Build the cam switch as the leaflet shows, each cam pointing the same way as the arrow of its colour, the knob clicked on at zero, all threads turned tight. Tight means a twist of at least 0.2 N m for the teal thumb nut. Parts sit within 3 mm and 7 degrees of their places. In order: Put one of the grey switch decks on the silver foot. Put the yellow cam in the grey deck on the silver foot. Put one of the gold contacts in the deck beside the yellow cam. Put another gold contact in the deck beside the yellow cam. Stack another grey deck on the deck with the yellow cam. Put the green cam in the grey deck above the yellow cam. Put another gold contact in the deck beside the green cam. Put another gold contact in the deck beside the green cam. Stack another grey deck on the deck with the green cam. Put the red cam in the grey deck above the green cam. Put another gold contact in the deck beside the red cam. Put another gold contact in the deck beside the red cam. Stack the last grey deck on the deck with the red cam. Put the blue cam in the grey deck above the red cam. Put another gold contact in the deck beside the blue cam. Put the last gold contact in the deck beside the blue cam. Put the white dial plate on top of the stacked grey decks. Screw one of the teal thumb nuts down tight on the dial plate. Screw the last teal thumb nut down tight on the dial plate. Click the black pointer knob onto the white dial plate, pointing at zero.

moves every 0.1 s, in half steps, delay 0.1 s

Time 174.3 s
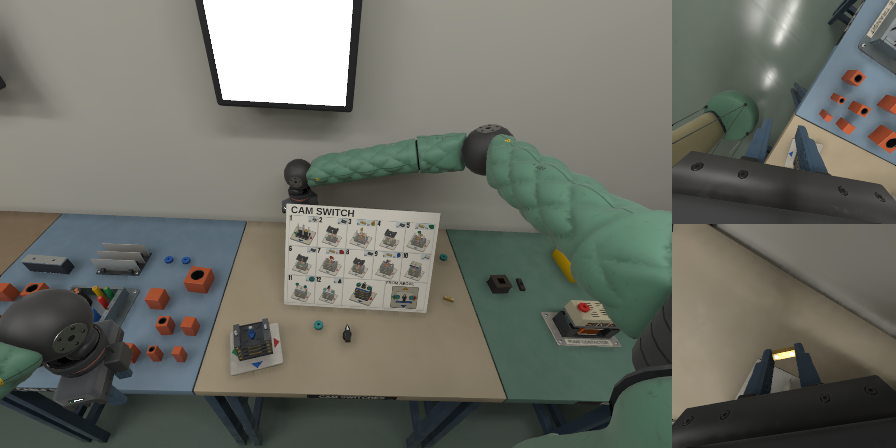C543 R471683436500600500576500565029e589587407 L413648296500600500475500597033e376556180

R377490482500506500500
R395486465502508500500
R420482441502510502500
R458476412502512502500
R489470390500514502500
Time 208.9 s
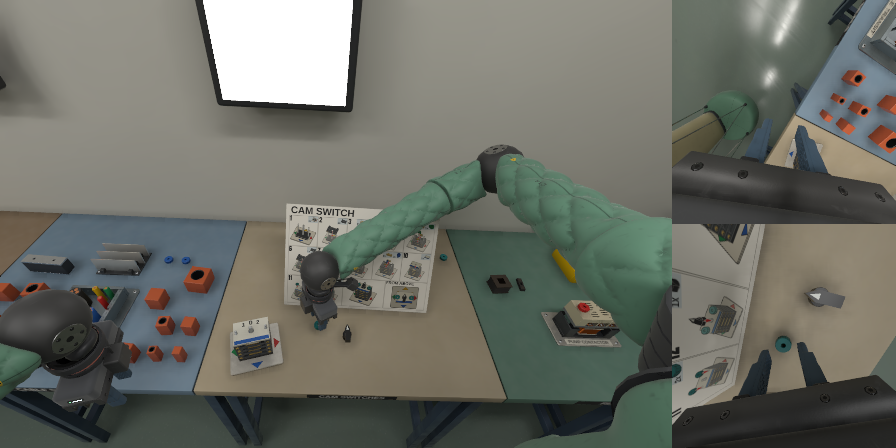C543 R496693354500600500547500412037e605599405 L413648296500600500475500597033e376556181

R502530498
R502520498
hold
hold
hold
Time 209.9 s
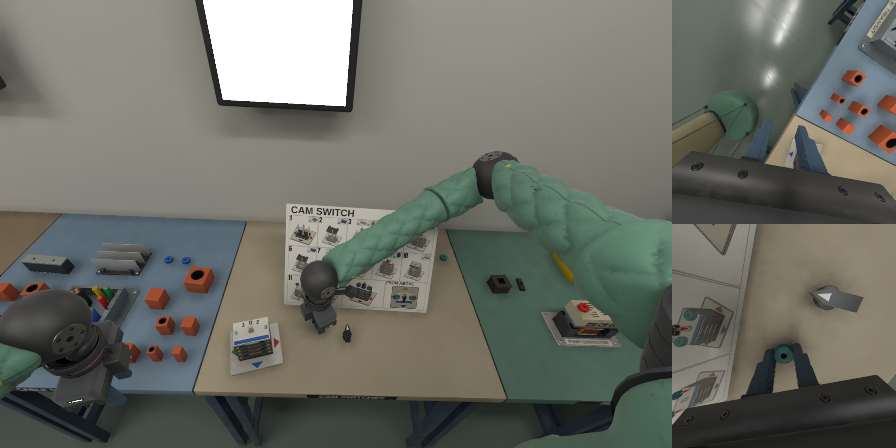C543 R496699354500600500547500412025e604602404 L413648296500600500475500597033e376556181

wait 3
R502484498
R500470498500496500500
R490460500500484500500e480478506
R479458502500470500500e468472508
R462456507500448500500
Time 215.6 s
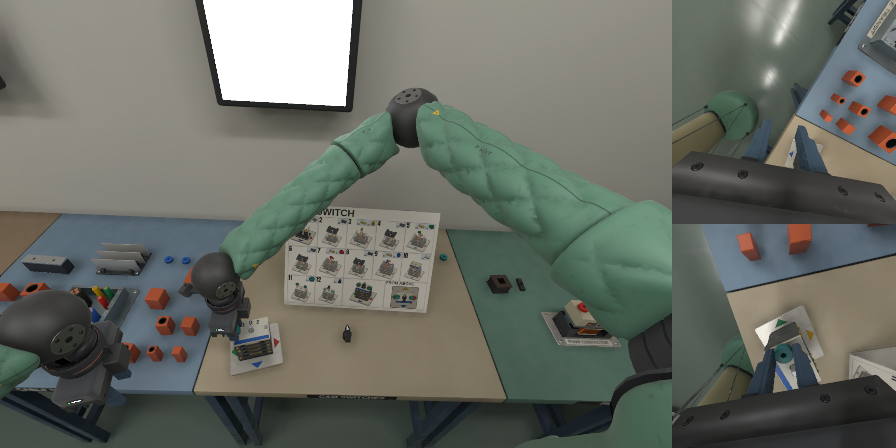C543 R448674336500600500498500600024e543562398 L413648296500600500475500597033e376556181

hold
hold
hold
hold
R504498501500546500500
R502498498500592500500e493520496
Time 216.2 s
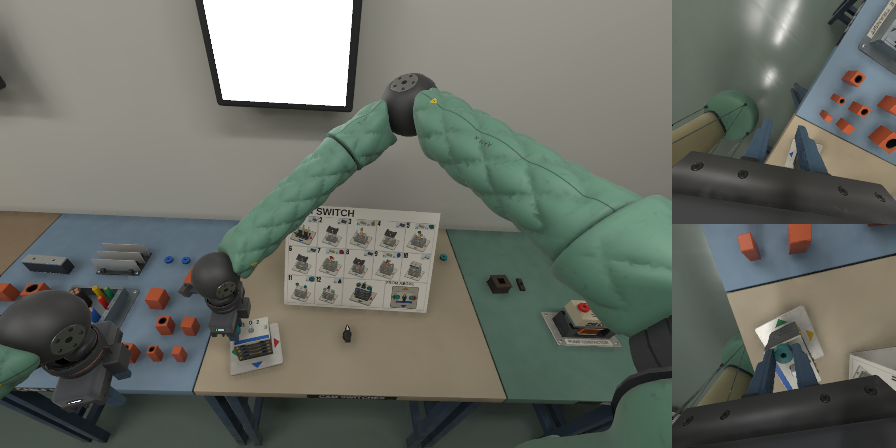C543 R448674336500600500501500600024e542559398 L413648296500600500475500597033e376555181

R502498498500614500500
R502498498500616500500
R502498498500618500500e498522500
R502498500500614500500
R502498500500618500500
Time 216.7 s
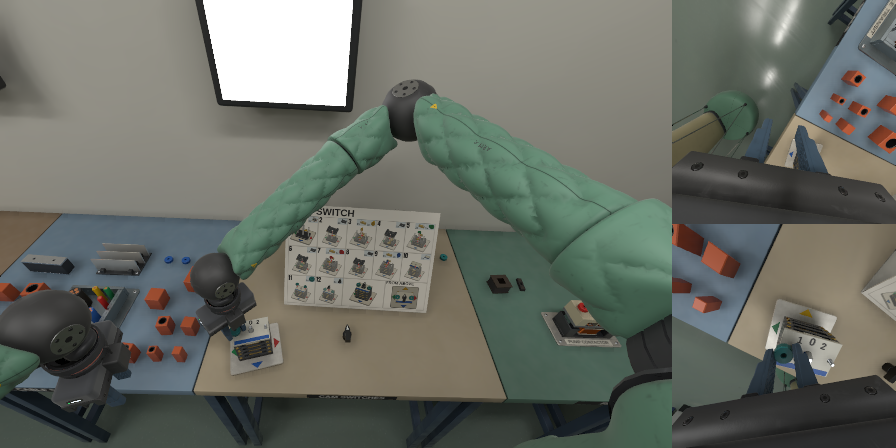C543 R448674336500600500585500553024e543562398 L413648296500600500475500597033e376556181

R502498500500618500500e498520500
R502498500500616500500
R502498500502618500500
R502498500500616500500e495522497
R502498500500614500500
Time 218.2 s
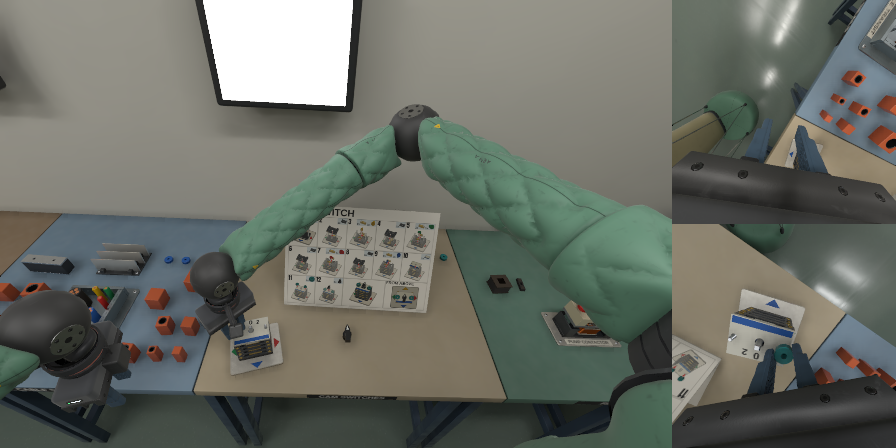C543 R448674337500600500415500447024e549576400 L413648296500600500475500597033e376556181

R506498501500618500500
R506498501500616500500e499528496
R506498499500612500500
R504498499500578500500
R504498499500536500500
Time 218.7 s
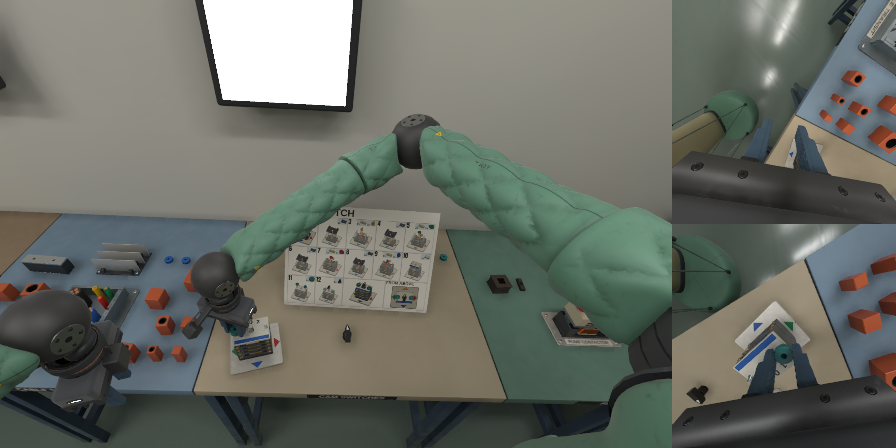C543 R448674337500600500410500544024e551581400 L413648296500600500475500597033e376556181

hold
hold
R504498499500500500510
R504498499500500500509
hold
hold
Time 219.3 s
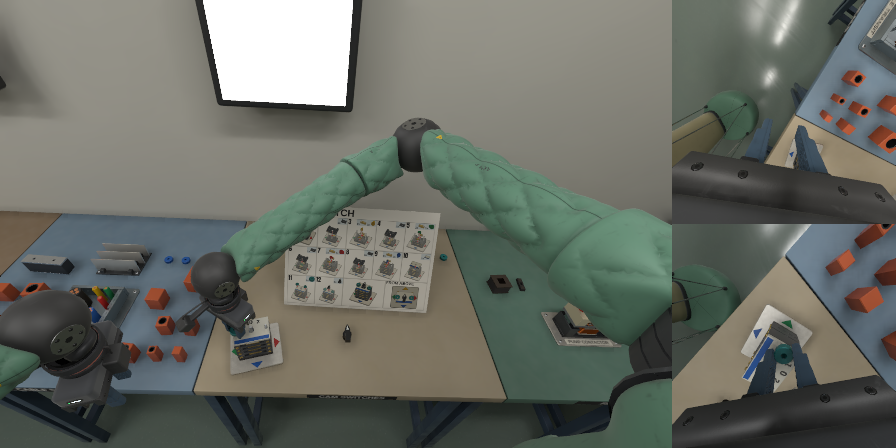C543 R448675337500600500414500551033e551581400 L413648296500600500475500597033e376556181

R502498500500496500500
R502496498500462500500
R500496498500416500500e481486494
R500496498500390500500
R502496498500382500500e479480494
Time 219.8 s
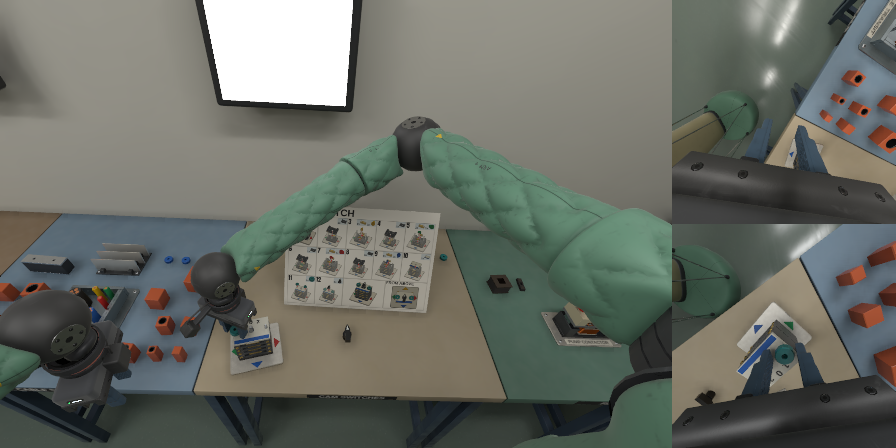C543 R448675337500600500401500514033e549578400 L413648296500600500475500597033e376556181

R504496499500382500500
R504496499500384500500e483484495
R502496500500382500500
R502498500500382500500e485486495
R504498501500382500500
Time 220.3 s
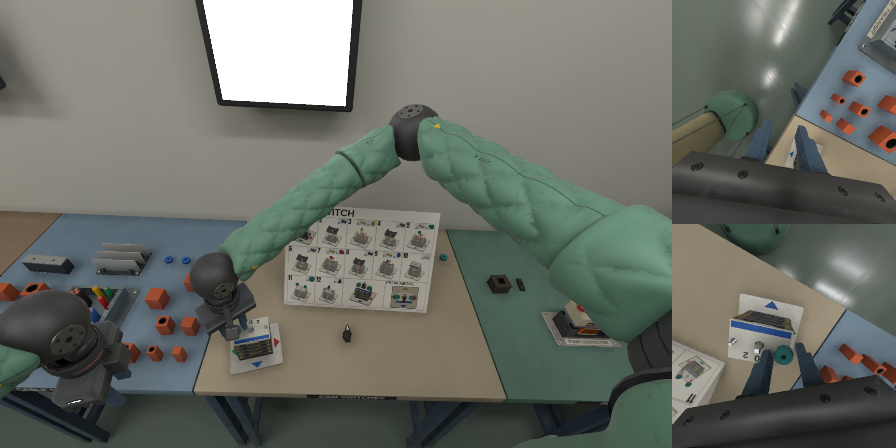C543 R448674336501600500439501421033e547573400 L413648296500600500475500597033e376556181

R502496500500388502500e487486495
R504498499500388500500
R504496499500390500500
R502496498500388500500e489492496
R502498500498386500500
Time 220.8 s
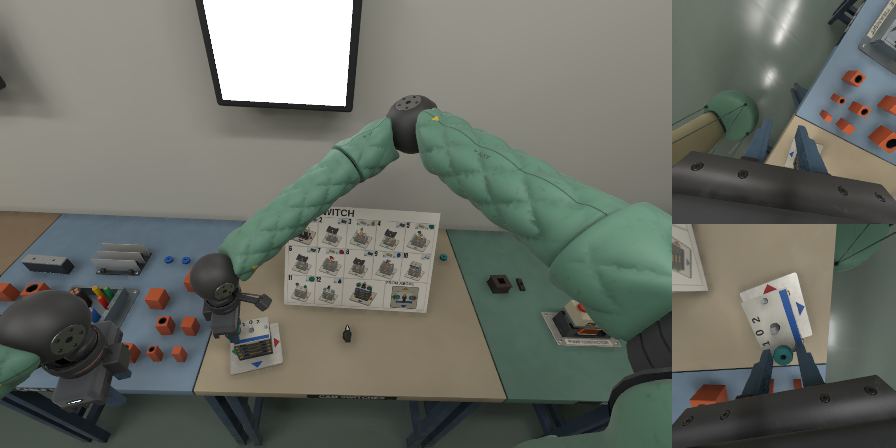C543 R448674336500600500536500407033e545568399 L413648296500600500475500597033e376556181

R502498500500390500500e483492493
R504498499500388500500
R504496499500386500500
R504498501500388500500e485492495
R502496500500390500500
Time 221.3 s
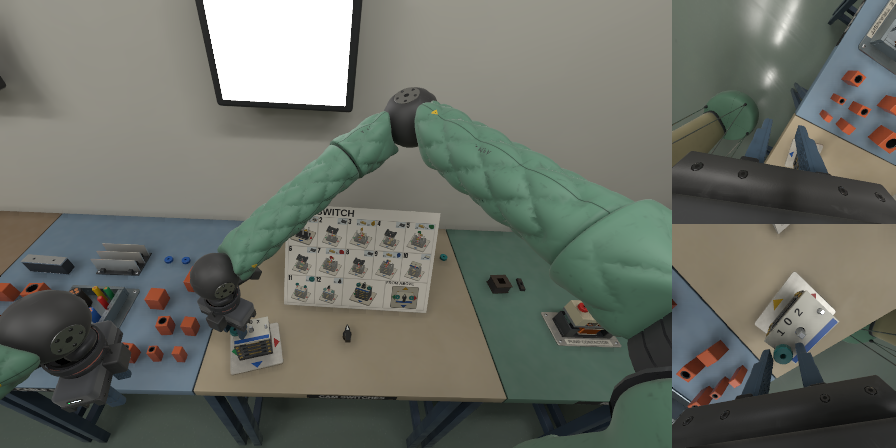C543 R448674336500600500598500480033e543564399 L413648296500600500475500597033e376556181

R502496498500390500500
R504496499500388500500e485494493
R504498501500388500500
R502496500500388500500
R504500501500388500500
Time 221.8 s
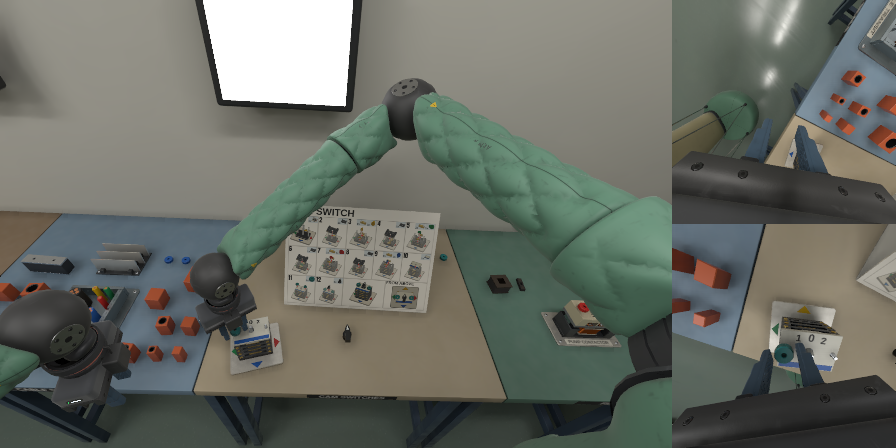C543 R448674336500600500570500572033e542560398 L413648296500600500475500597033e376555181

R502496500500388500500e487496493
R504498501500388500500
R502496498500390500487
R502494498500428500500
hold
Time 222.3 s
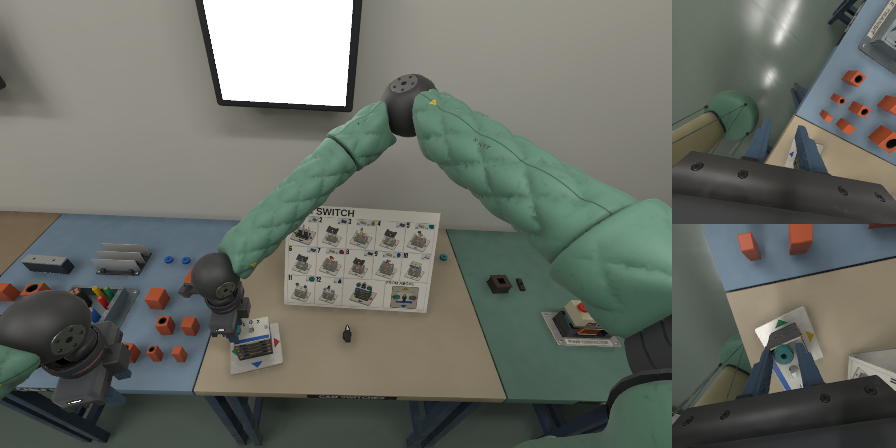C543 R448674337500600500480500598024e541558397 L413648296500600500475500597033e376556180

R504498499500496500500
R502498498500504500500
R502498498500540500500e491510496
R502498498500584500500
R504498499500610500500
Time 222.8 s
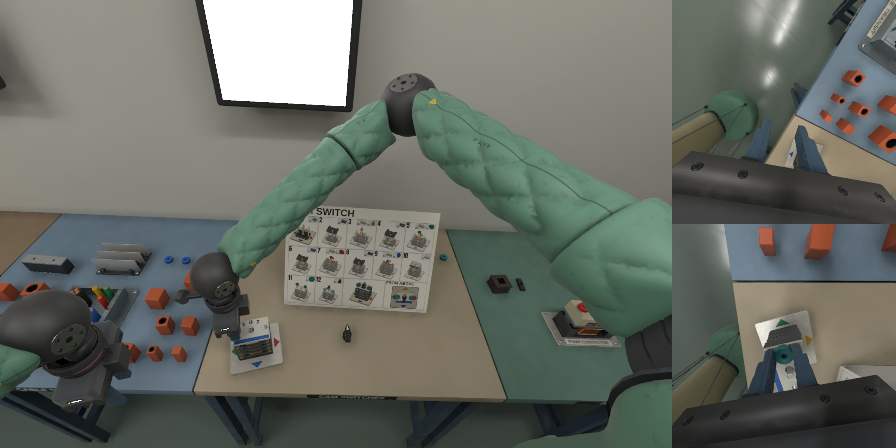C543 R448674337500600500493500600024e541559397 L413648296500600500475500597033e376556181

R504498499500614500500e498522500
R504498499500612500500
R502498498500610500500e496516499
R502498498500612500500
R504498499500614500500
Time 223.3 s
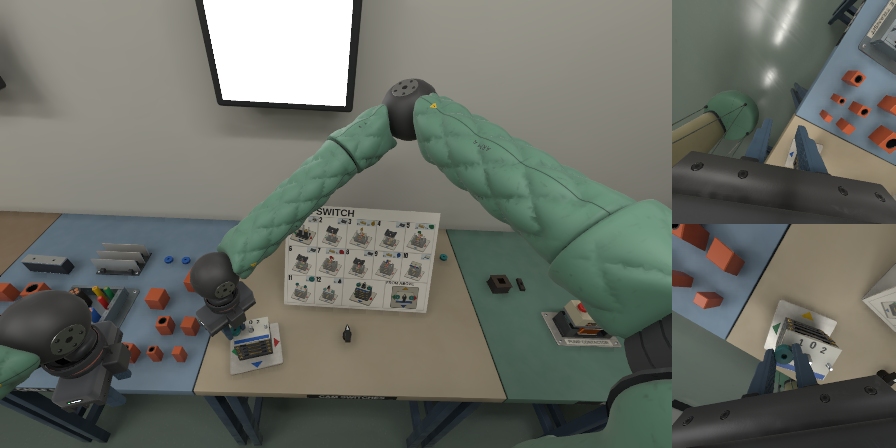C543 R448674337500600500580500560024e542561398 L413648296500600500475500597033e376555181

R504498499500614500500e498524500
R504498499500612500500
R504498499500612500500
R504498499500612500500e500522500
R504498499500614500500
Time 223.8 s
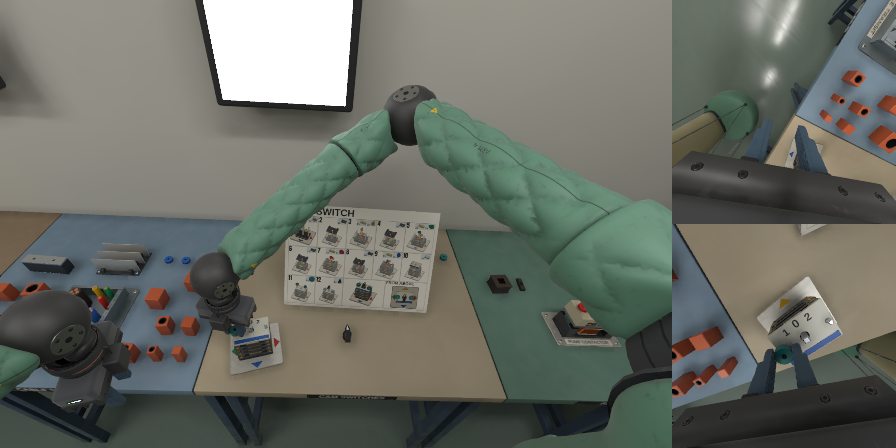C543 R448674337500600500593500463024e544565399 L413648296500600500475500597033e376556180

R504498499500614500500
R504498499500614500500e502526500
R504498499500612500500
R504498499500612500500
R504498499502614500500e496524497
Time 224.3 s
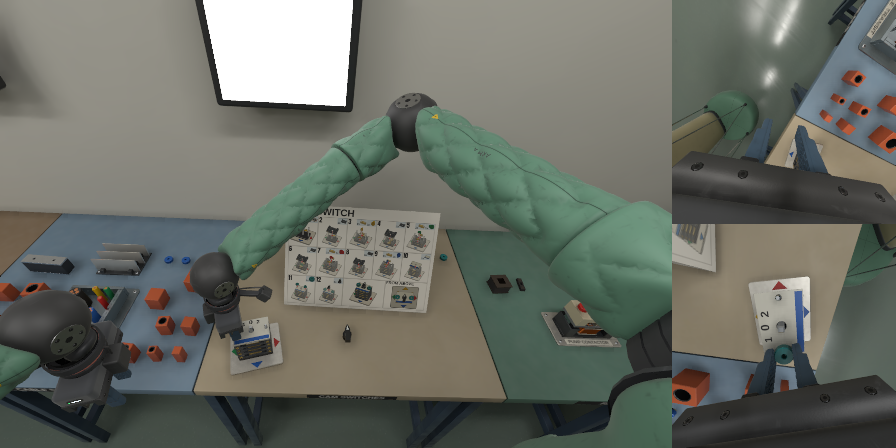C543 R448674337500600500518500402024e546570400 L413648296500600500475500597033e376556181

R504498499502614500500
R504498499500610500500
R504498499500614500500e500528498
R504498499500612500500
R504498499500612500500e500526498
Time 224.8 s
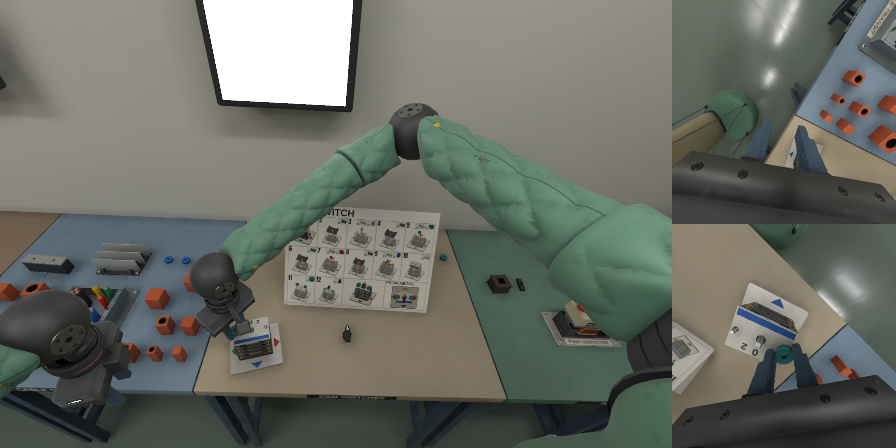C543 R448674337500600500426500433024e548574400 L413648296500600500475500597033e376556180

R504498499500614500500
R504498499500612500500
R504498499500614500500e499530496
R504498499500614500500
R504498499500584500500
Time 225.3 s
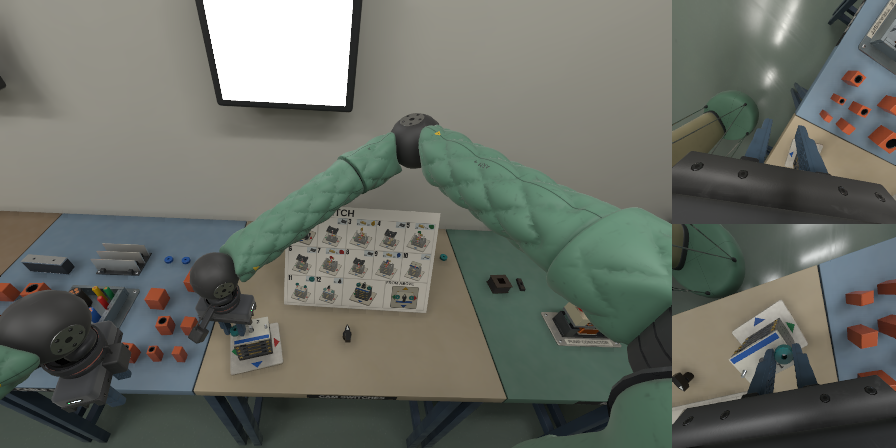C543 R448675337500600500404500528024e550580400 L413648296500600500475500597033e376556180

R504498499500542500500
hold
hold
R502498498500498502510
R504498499500498502509
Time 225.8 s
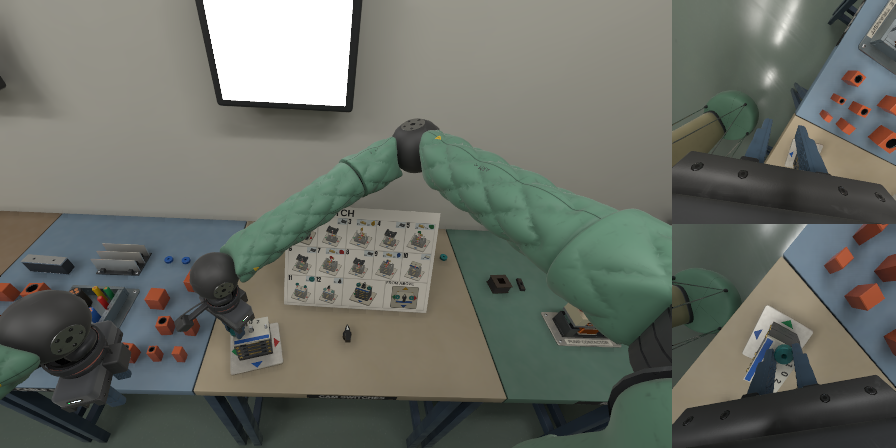C543 R448675337501600500416501554024e551582400 L413648296500600500475500597033e376556180

hold
R502498500500500500500
R502498500
R502498500500470500500e487494495
R504496501500424500500
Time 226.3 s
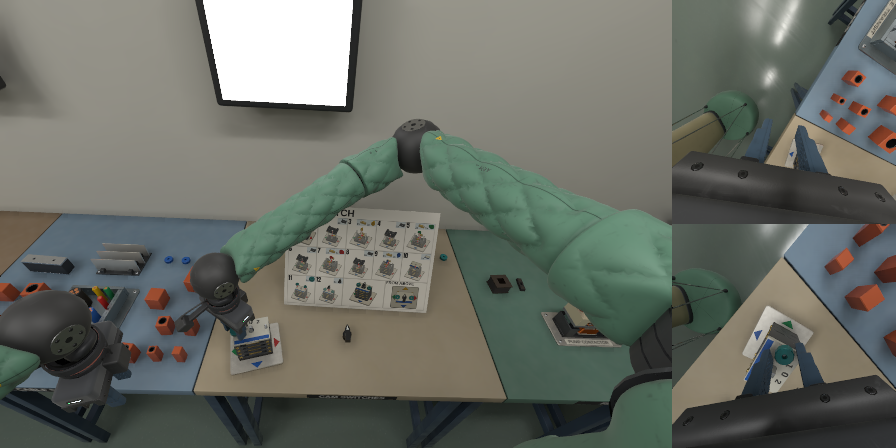C543 R448675336500600500415500552033e550581400 L413648296500600500475500597033e376556181

R502496500500394500500
R504498499500386500500e484480497
R502496498500384502500
R502496498500382500500
R502496498500380500500e483484495
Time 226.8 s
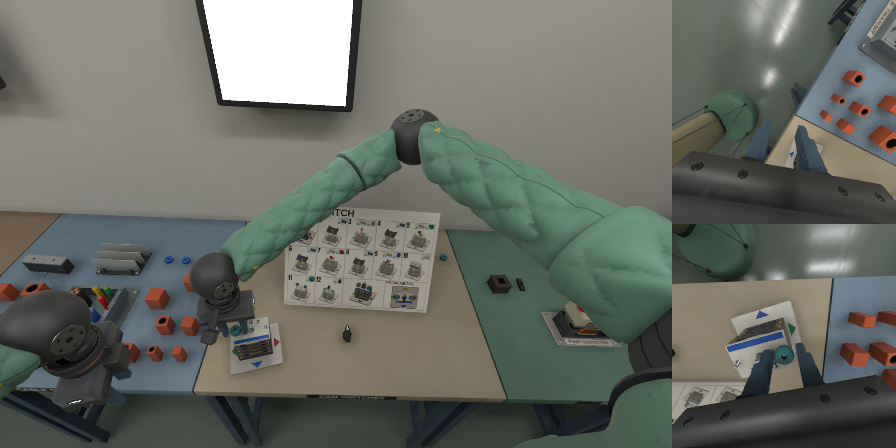C543 R448675336500600500408500460033e548575400 L413648296500600500475500597033e376556181

R502496500500384500500
R504498501500386502500
R504498501500386502500e489490496
R504496501500388500500
R504496501500388500500
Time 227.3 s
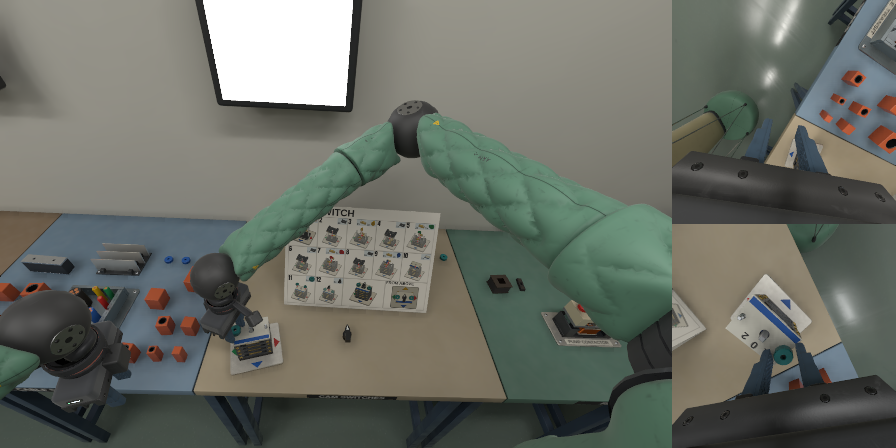C543 R448675337500600500489500401033e546570399 L413648296500600500475500597033e376556181

R504498499500390500500e487488495
R502498500500386500500
R502496498500386500500
R502496498500390500500e489494496
R504496501500390500500
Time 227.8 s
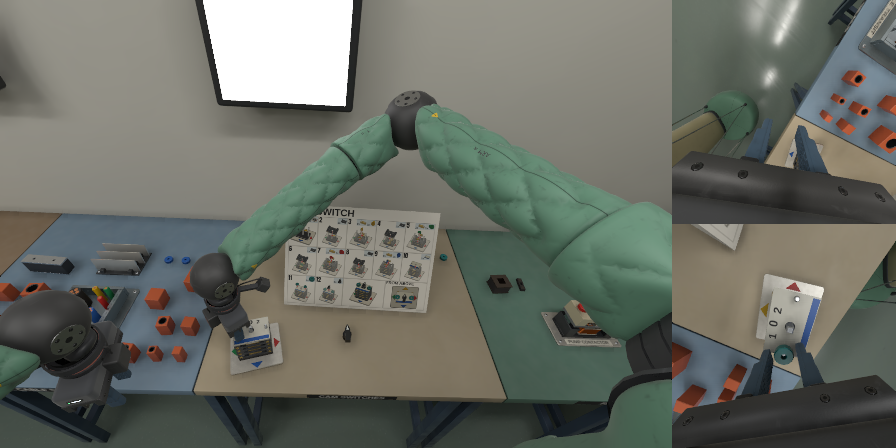C543 R448675336500600500578500437033e544566399 L413648296500600500475500597033e376556180

R504498501500388500500e485492493
R502498498500388500500
R502498498500388500500
R504498499500390500500e485494493
R504496501500388500500
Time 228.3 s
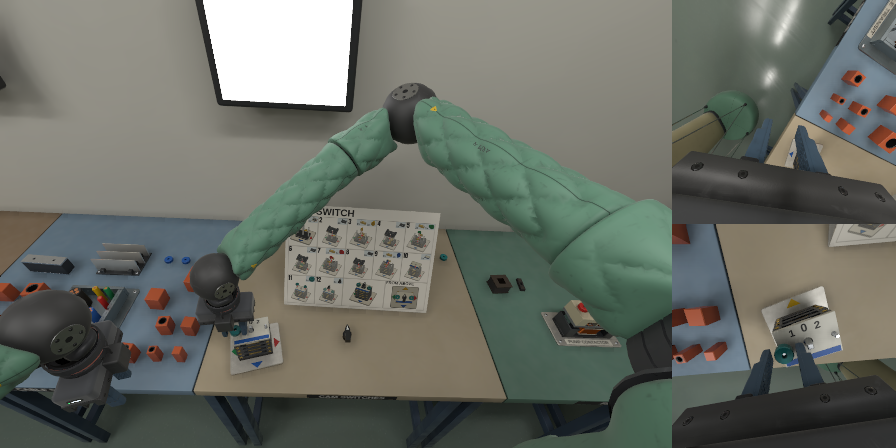C543 R448675336500600500595500532033e542562398 L413648296500600500475500597033e376556181

R502496500500388500500
R504498501500388500500
R502496500500388500500e487496493
R504498499500386500500
R502498498500386500487
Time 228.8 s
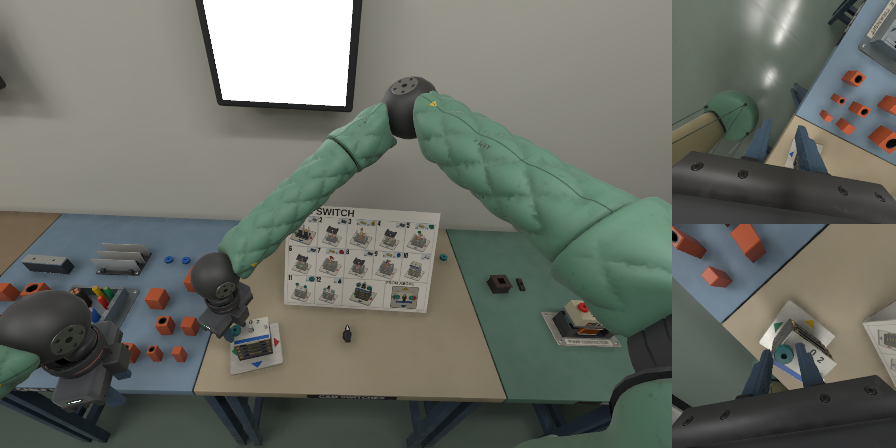C543 R448675337500600500524500597033e541559397 L413648296500600500475500597033e376557180

R502494498500420500500
R502496498500466500500
R504498499500492500500
R504498501500500500500
R504498501500532500500e491508496
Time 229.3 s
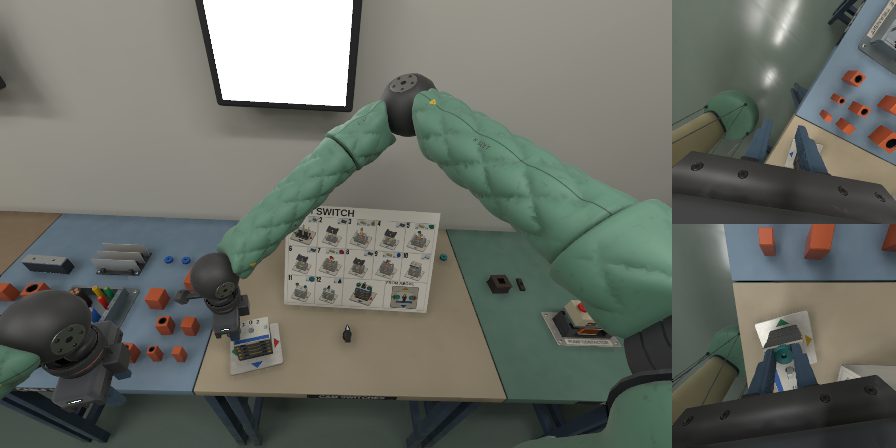C543 R448674336500600500478500597024e541558397 L413648296500600500475500597033e376556180

R504498501500576500500
R502498498500604500500
R504498501500614500500e498520500
R504498501500612500500
R504498501500612500500
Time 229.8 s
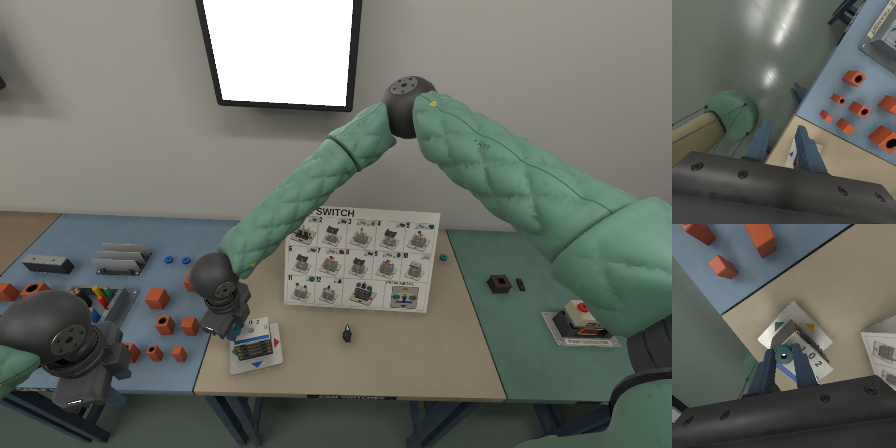C543 R448675336500600500551500586024e542560398 L413648296500600500475500597033e376556181

R504498501500610500500e498520500
R504498501500610500500
R504498501500612500500
R504498501500612500500e498520500
R504498501500612500500
